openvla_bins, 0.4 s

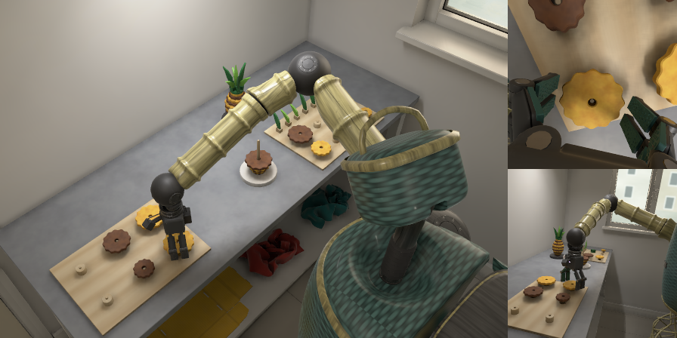R -223 213 1411, 0 69 72, -19 -71 68, 102. Base. Camera 1997, -1 -68 -73

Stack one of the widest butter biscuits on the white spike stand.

128 125 126 128 128 128 195 128 128 128
